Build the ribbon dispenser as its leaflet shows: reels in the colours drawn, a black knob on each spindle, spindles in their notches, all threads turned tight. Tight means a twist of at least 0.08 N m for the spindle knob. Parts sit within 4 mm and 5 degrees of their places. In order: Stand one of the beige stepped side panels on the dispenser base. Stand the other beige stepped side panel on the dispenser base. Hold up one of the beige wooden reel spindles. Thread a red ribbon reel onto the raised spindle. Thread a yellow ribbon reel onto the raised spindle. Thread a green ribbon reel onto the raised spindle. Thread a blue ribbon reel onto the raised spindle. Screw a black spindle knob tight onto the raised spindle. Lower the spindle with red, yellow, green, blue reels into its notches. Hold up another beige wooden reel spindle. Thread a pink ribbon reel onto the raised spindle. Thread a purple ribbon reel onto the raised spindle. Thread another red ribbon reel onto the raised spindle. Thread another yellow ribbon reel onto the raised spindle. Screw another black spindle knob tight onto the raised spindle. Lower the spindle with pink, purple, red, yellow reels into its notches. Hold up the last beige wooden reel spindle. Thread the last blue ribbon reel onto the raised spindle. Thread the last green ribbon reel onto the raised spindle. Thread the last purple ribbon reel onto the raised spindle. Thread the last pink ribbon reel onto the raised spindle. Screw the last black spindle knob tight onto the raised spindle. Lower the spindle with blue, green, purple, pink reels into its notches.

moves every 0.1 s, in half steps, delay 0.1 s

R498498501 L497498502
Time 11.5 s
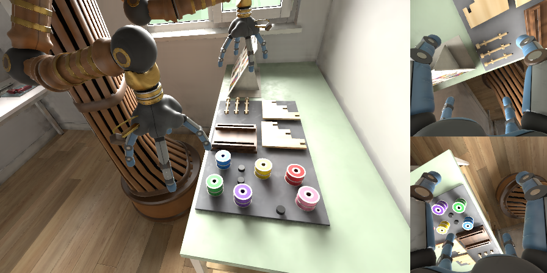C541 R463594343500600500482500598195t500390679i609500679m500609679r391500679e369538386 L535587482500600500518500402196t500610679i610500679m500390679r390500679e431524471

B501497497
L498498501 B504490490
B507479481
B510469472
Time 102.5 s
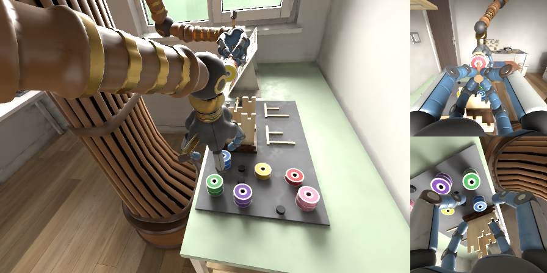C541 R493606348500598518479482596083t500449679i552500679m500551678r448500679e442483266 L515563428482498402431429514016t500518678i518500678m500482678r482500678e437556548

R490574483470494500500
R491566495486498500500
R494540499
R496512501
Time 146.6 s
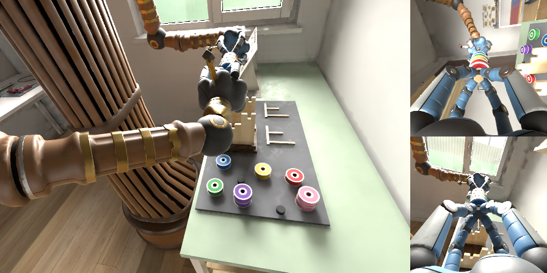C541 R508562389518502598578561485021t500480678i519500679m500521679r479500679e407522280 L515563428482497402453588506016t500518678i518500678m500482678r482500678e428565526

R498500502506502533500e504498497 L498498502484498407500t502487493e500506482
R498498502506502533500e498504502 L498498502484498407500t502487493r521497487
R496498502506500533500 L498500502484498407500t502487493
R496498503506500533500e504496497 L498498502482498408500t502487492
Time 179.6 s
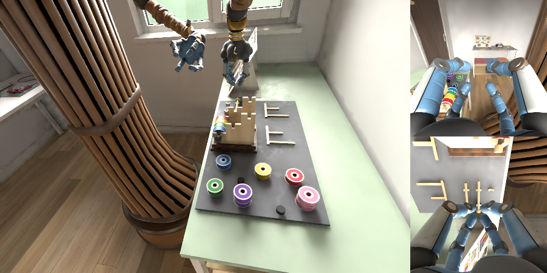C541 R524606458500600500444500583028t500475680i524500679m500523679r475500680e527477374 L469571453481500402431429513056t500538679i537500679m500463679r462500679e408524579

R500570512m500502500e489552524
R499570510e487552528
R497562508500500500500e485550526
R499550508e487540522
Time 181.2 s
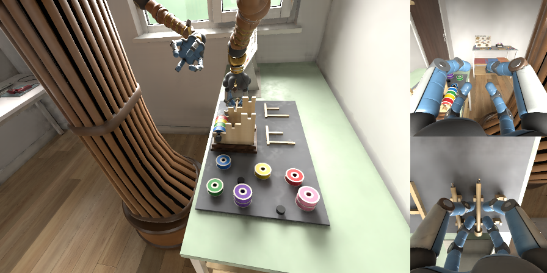C541 R525638463500600500444500583032t500474679i526500679m500526679r475500679e520501384 L469571453481500402430429513056t500538679i537500679m500463679r462500679e408524579

hold
hold
hold
hold
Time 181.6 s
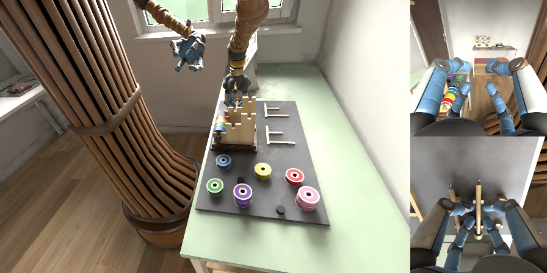C541 R525640463500600500444500583032t500474679i526500679m500526679r475500679e520502383 L469571453481500402430429513056t500538679i537500679m500463679r462500679e408524579

Rt500505500i494500500m500494500r506500500
hold
Rt500506500i494500500m500494500r506500500
Rt500506499i493500499m500494499r506500499
Rt500505500i494500500m500494500r506500500
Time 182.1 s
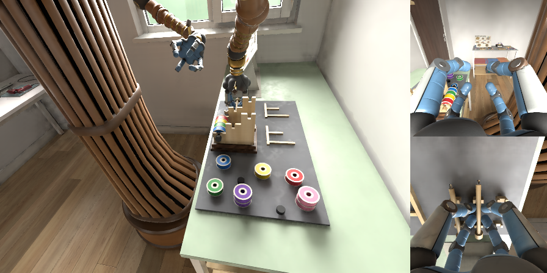C541 R525640463500600500444500583020t500480679i519500680m500520679r481500679e520502383 L469571453481500402431429513056t500538679i537500679m500463679r462500679e408525579

Rt500501500i498500499m500498499r502500499
Rt500502498i496499497m499496497r504500497
hold
R498492498
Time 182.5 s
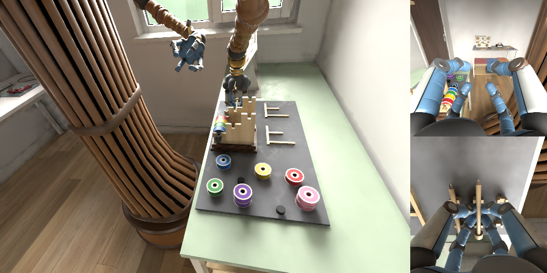C541 R525640463500600500444500583016t500482678i517501678m501517678r483499678e520502383 L469571453481500402431429513056t500538679i537500679m500463679r462500679e408525579

R498480498i498498499r503502499
R500462498i499500499r502501499
R499442496i499500500m500499500r501500500
R497420492e521444477
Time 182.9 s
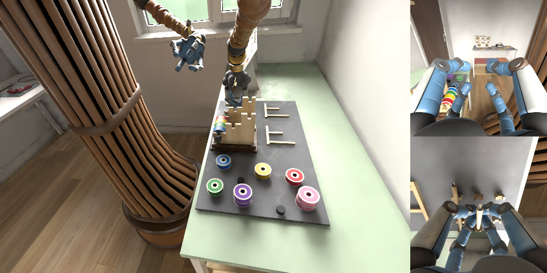C541 R525632462500600500444500583012t500483677i514500677m500515677r486500677e522497380 L469571453481500402431429513056t500538679i537500679m500463679r462500679e408525579

R496400484t500498502i502500502m500502502r498500502e524428471
R495388480t500502502i498500502m500498502r502500502e523422461
R495386480e519422459
R493386479t500505500i495500500m500495500r505500500e515422460
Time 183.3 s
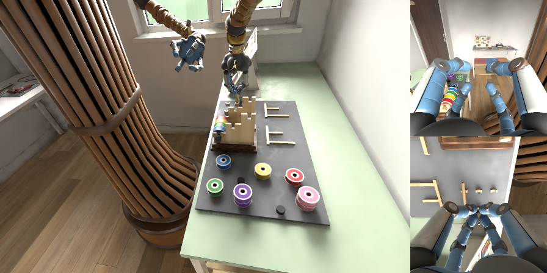C541 R524608459501600501444500583011t500484679i514500679m500515679r486500679e527480372 L469571453481500402431429513056t500538679i537500679m500463679r462500679e408524579

R492390471t500506500i494500500m500494500r506500500e511424458
R492414471t500506500i494500500m500494500r506500500e506444465
R494458483t500506499i494500499m500493499r506500499e502472486
Rt500504498i494500497m500494497r506500497
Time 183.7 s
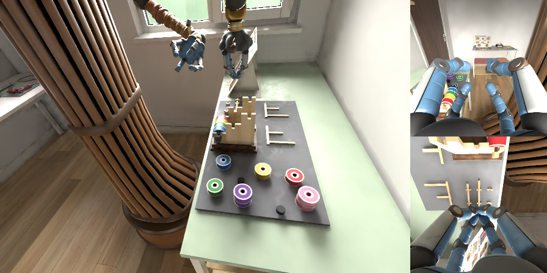C541 R523591454501600500444500583005t500488681i511500681m500512681r489500681e529467364 L469571453481500402430429513056t500538679i537500679m500463679r462500679e408524579

Rt500506496i491500495m500491495r509500495
Rt500506497
hold
Ri492500496
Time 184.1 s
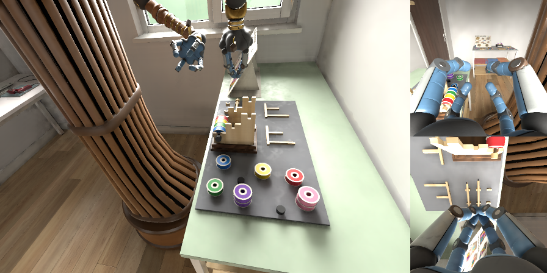C541 R523591454500600500444500583004t500488680i510500681m500512681r489500681e529468365 L469571453481500402431429513056t500538679i537500679m500463679r462500679e408524579

R498516502t500503498i495500497m500495497r505500497
R499540508t500494499i505500498m500504498r495500498
R500560512t500486501i517500501m501512499r483500501
R502572516t500487500i517500501m500514499r483500501e494548531
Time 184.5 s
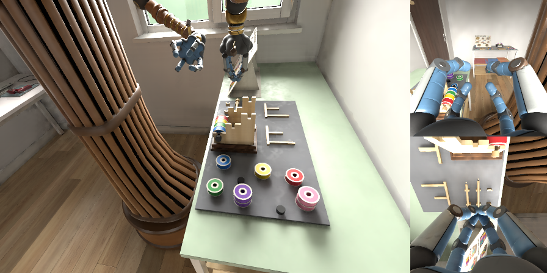C541 R523599456500600500444500583012t500483680i515500679m500515679r485500679e528474368 L469571453481500402430429513056t500538679i537500679m500463679r462500679e408524579

R502578518t500492499i511500500m500511500r489500500e492550533
R502578518e488556534
R500576516t500499499e486556532
R500574514e484554530
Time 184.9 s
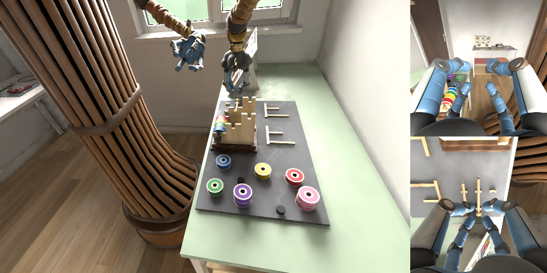C541 R524617460499600499444500583031t500475679i526500679m500525679r474500679e526486376 L469571453481500402431429513056t500538679i537500679m500463679r462500679e408524579

R499568510502498498500e485548526
R499560504
R500554500
R498550500
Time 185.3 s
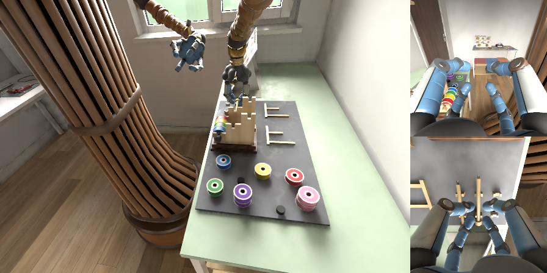C541 R525631462500600500444500583032t500474679i526500679m500526679r474500679e522496380 L469571453481500402430429513056t500538679i537500679m500463679r462500679e408524579

R498540498
R498528498e491518511
R498518498e495510511
R498512498
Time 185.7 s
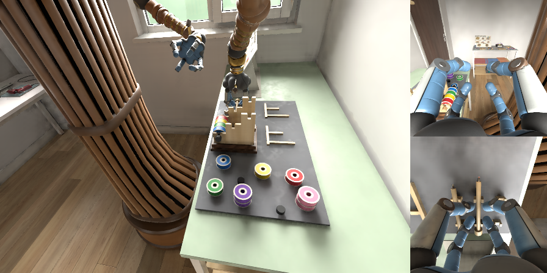C541 R525639462500600500444500583032t500474679i526500679m500526679r474500679e520501382 L469571453481500402430429513056t500538679i537500679m500463679r462500679e408524579

R498506498
hold
hold
Rt500504500i495500500m500496500r505500500
Rt500505500i494500500m500495500r506500500
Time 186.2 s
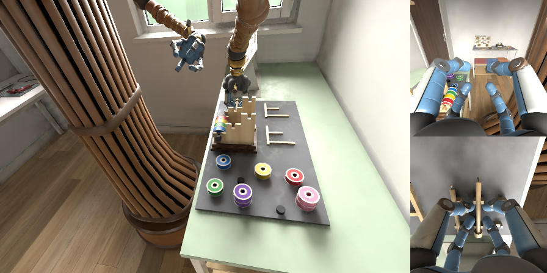C541 R525639462500600500444500583031t500475679i525500679m500525679r475500679e520502382 L469571453481500402430429513056t500538679i537500679m500463679r462500679e408525579

Rt500505500i494500500m500495500r506500500
Rt500505500i494500499m500494500r506500499
Rt500505500i494500499m500495500r506500499
Rt500505500i497500500m500494500r506500500
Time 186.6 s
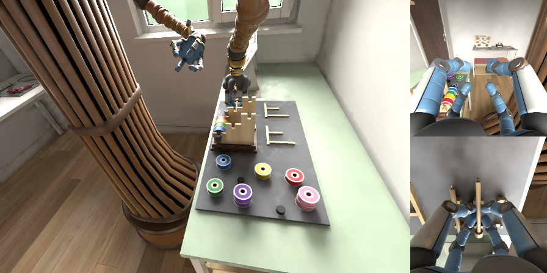C541 R525639462500600500444500583019t500481679i519500679m500519680r481500679e520502382 L469571453481500402431429513056t500538679i537500679m500463679r462500679e408525579

Rt500502499i496500498m500496498r504500498
Rt500502498i495499497m499496497r503501497
hold
hold
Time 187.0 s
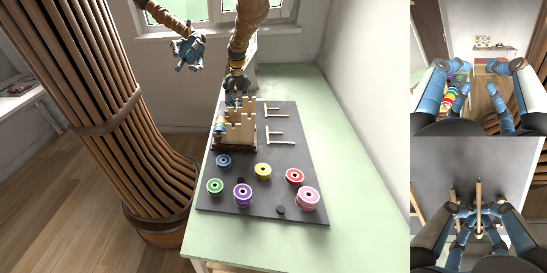C541 R525639462500600500444500583016t500482679i517501679m501518679r483499678e520502382 L469571453481500402430429513056t500538679i537500679m500463679r462500679e408525579

Ri497498498r502502499
hold
hold
R498494498
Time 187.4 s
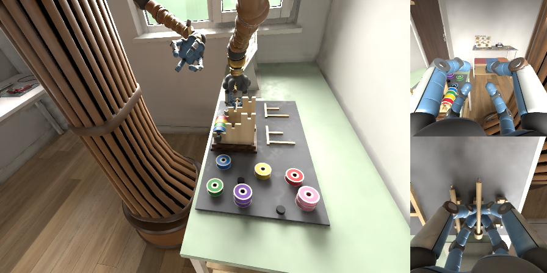C541 R525639462500600500444500583016t500482679i517501678m501517678r483499678e520502382 L469571453481500402430429513056t500538679i537500679m500463679r462500679e408525579

R498488498
R500484498
R500484498
R498482498
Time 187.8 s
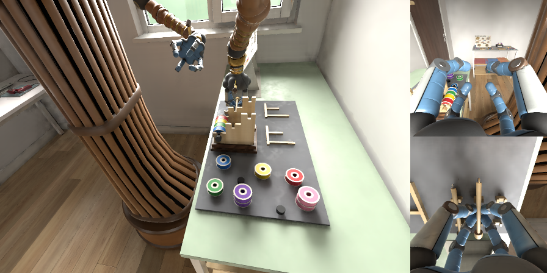C541 R525637462500600500444500583016t500482679i517501678m501517678r483499678e521500381 L469571453481500402431429513056t500538679i537500679m500463679r462500679e408525579

R498482498
R498488498
Ri497497499m497498499r502503499
R498498500
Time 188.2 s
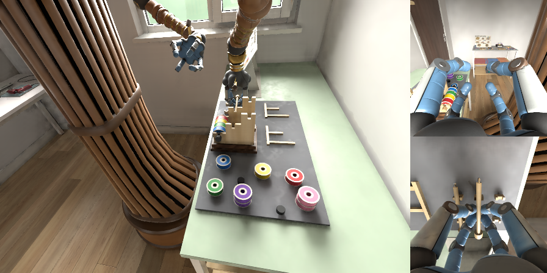C541 R525635462500600500444500583016t500482679i517501678m501518678r483499678e521498381 L469571453481500402431429513056t500538679i537500679m500463679r462500679e408525579

hold
hold
hold
R498482498
R497462496e509474493
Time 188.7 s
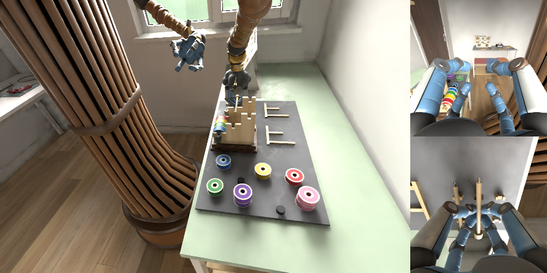C541 R525634462500600500444500583016t500482679i517501679m500518679r483499678e522498380 L469571453481500402431429513056t500538679i537500679m500463679r462500679e408525579

R497436492e516454486
R496418488e519444477
R496408484e519440473
R496404482e518434465
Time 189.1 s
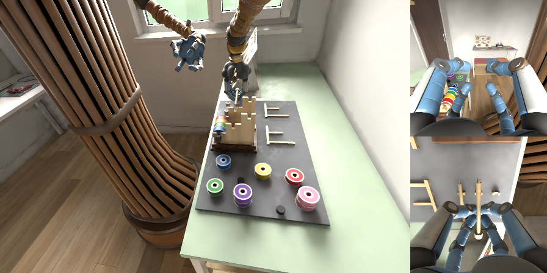C541 R524619461501600500444500583016t500482679i517501679m500518679r483499678e526486375 L469571453481500402431429513056t500538679i537500679m500463679r462500679e408524579

R496402482e514436470
R493402479e512434466
R492406471e509432461
R489410463e504438457
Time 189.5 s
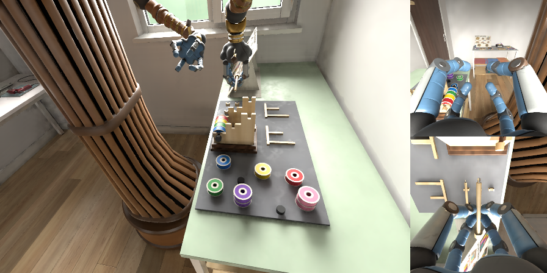C541 R523598456501600501444500583016t500482679i517501679m500518679r483499678e528470366 L469571453481500402431429513056t500538679i537500679m500463679r462500679e408525579

R488416451498500502500e499440450
R484424440e496440440 L503498496e503504496
R482434428e491444433 L529494488e505534479
R479444420e486450427 L560488478e524550471
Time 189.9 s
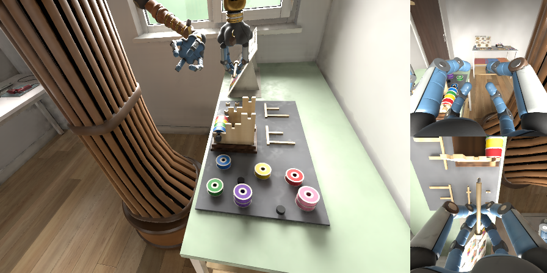C541 R521581445501600500444500583016t500482679i517501679m500518679r483499678e527457352 L470571453481500402430429513056t500538679i537500679m500463679r462500679e408527577

R479450414498500502500e482452426 L587480471e559546474
R476458412496500503500e478456426 L599482467e582544477
R476458412e472456425 L604480464e588542476
R477458416e468454426 L604478464e587538472
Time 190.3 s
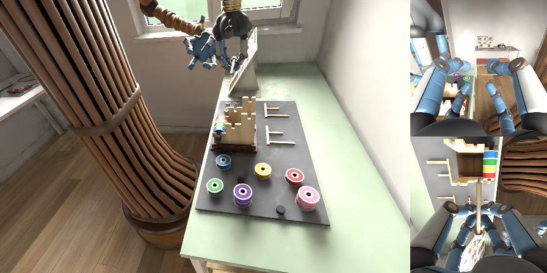C541 R516570427500600499444501583016t500482679i517501679m500518679r483499678e522446335 L490567446481500402431429514056t500538679i537500679m500463679r462500679e425537571

R478462424e467458436 L596480465e583532469
R480470436498498500500e471466449 L588484466e576528468
R487484463 L573490468e565524469
R494494489 L553496473e549518475
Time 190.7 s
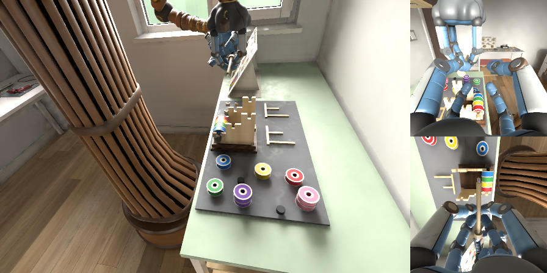C541 R512563412500600499443501582016t500482679i517501679m500518679r483499678e516438323 L511563439480500402431429514056t500538679i538500679m500463679r462500679e442543564

L528500484
R498500500 L507500495
hold
hold
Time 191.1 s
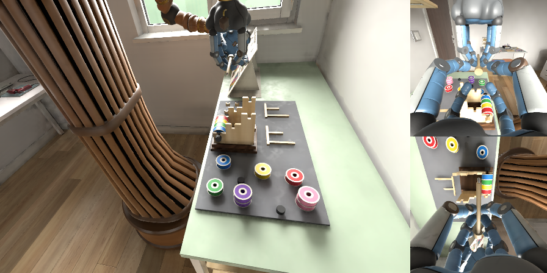C541 R512563411500600498443501582016t500482679i517501679m500518679r483499678e516438323 L517563436481500402431429514056t500538679i538500679m500463679r462500679e445544563

hold
hold
L496500486t500494500i495500500m500506500r505500500
L493500475
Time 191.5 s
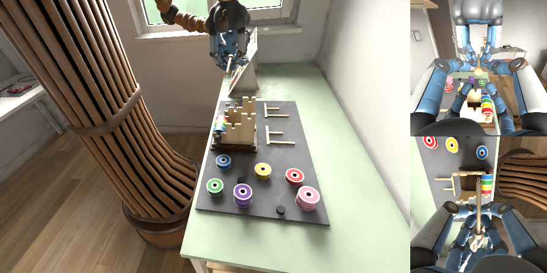C541 R512563411500600498443501582016t500482679i517501679m500518679r483499678e516439323 L517563436481500402430429513055t500538679i537500679m500463679r462500679e445544562

L492500471t500494500i495500500m500506500r505500500
L493498475t500494500i495500500m500506500r506500500
L493498481t500494500i495500500m500506500r506500500
L494500485t500494500i495500500m500506500r506500500
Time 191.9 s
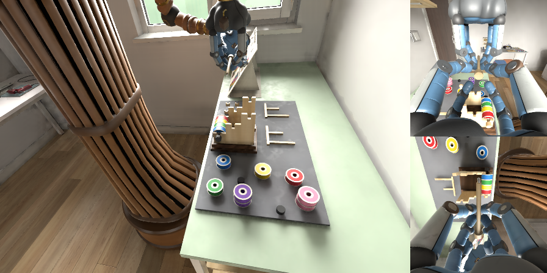C541 R512563411500600498443501582016t500482679i517501679m500518679r483499678e516439323 L516563430481500402430429513040t500529679i531500679m500470679r469500679e446546560

Lt500494500i494500500m500506500r506500500
Lt500494500i495500500m500506500r506500500
Lt500494499i494500499m500506499r506500499
Lt500494499i494500499m500507499r506500499
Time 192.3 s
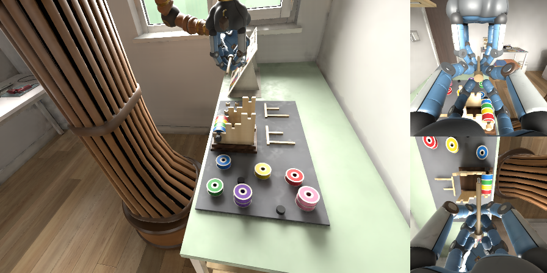C541 R512563411500600498443501582016t500482679i517501679m500518679r483499678e516438323 L516564429481500402430429513025t500522679i525500679m500477680r476500679e446546560

Lt500494500i495500500m500506500r506500500
Lt500499500i496500500m500501500r505500500
Lt500501499i496500500r505500500
Lt500501499i495500500r500500499
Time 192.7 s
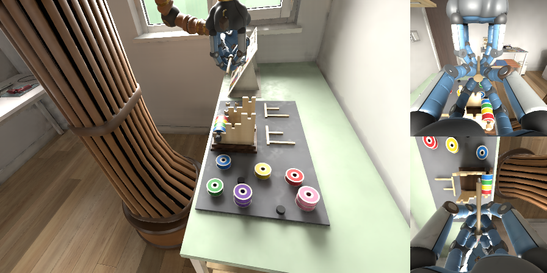C541 R512563411500600498443501582016t500482679i517501679m500518679r483499678e516438323 L515564429481500402430429513019t500519680i520500679m500480680r481500680e446546560

Lt500491497i492500496m500511495r509500495
Lt500485494i484500490m500520490r518500490
Li484500490m500520490r519500490
Lt500487493
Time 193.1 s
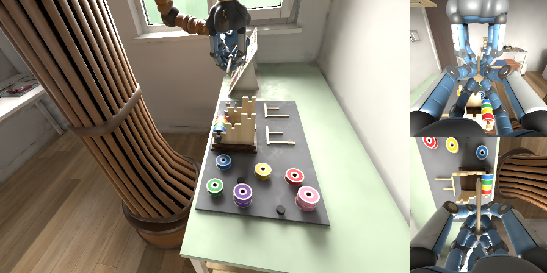C541 R512563411500600498443501582016t500482679i517501679m500518679r483499678e516438323 L515564429481500402431429513016t500517679i518500679m500481679r482500679e446546560

hold
Lm500519489r517500490
Ri498498499m498498499r502502500
Rt500501500i499499500m499499500r501501500
Rt500499500i501500500m500501500r499500500
Rt500498500i501500500m500502500
Rt500498500i502500500m500502500r498500500
Rt500497500i503499500m500503500r497500500
Rt500494500i507499500m500506500r494501500
Rt500489500i512499500m499511500r488501500
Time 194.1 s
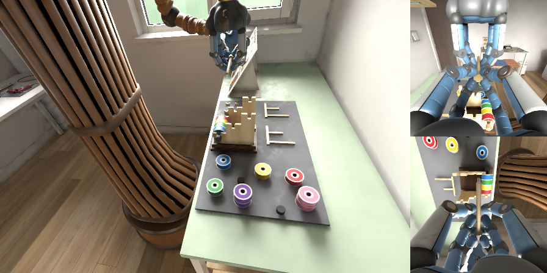C541 R512563411500600498443501582022t500479679i520501679m501521679r480499679e516438323 L515564429481500402431429513016t500517679i518500679m500481679r482500679e446546560

Rt500485500i516500500m499515500r484501500
Rt500483500i518500500m500518500r481501500
Rt500483500i519500500m500519500r481500500
Rt500485500i517500500m500517500r483500500
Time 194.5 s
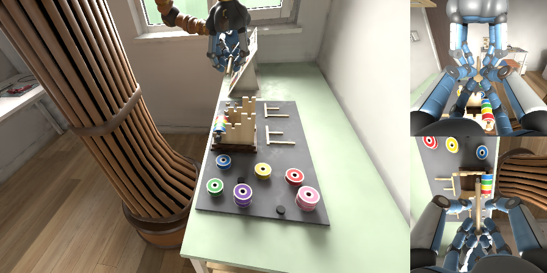C541 R512563411500600498443501582057t500461679i537500679m500537678r462500678e516438323 L515564429481500402430429513016t500517679i518500679m500481679r482500679e446546560

Rt500490500 Li486500492r517500491
hold
hold
hold
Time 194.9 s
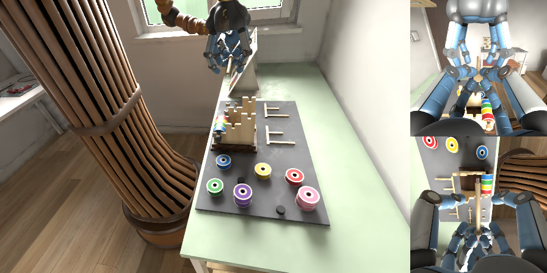C541 R512563411500600498443501582083t500448679i551500679m500551678r449500678e516438323 L515564429481500402430429513016t500517679i518500679m500481679r482500679e446546560

R497498494
R492498469
R486500439
R481500416e457480435 Lt500486492i486499492m500520489
R481498404e446472426
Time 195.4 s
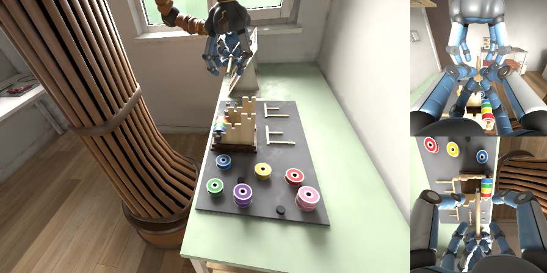C541 R511563403500600498443501582083t500448679i552500679m500551678r448500678e510436314 L516564429481500402431429513016t500517679i518500679m500481679r482500679e446546560

R483500399500502500500e437476421
R489508399e433482422
R514524403500506500500e443494437
R539542410500510500500
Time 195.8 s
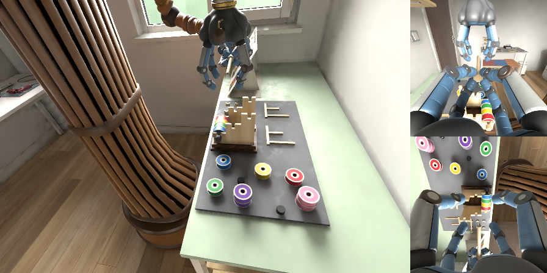C541 R508564380500600499444501583083t500448679i552500679m500551678r448500678e496432297 L515564429481500402430429513016t500517679i518500679m500481679r482500679e446546560

R560556420500512500500
R571562426500512500500
R574562430500514500500e494542485
R574562432500514498500e499544490
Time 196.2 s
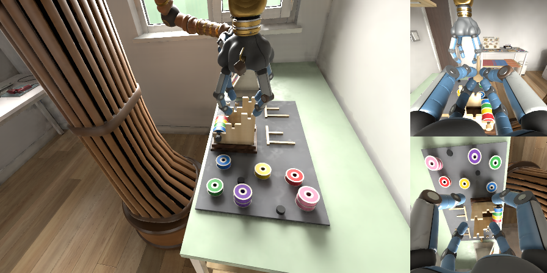C541 R522577363499600500452500588083t500448679i552500679m500551678r448500678e491440290 L516564429482500402431429513016t500517679i518500679m500481679r482500679e446546560

R574562432500514498500e499548490
R572562430500514498500e501554494
R572564432499514496500e506556499 Li487500493
R574564432499514496500
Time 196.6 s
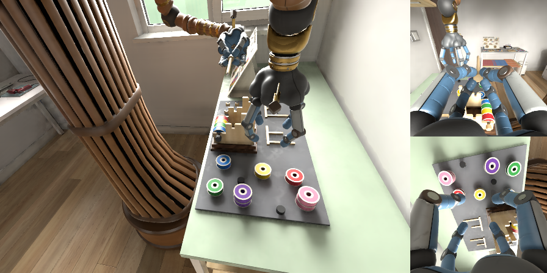C541 R539591347499600500461499592083t500448679i552500679m500551678r448500678e491451288 L515564429481500402430429513016t500517679i518500679m500481679r482500679e446546560

R576562432500514498500
R574564434500514498500
R565570441499512496500e494600503
R552574453497510496500e480622501
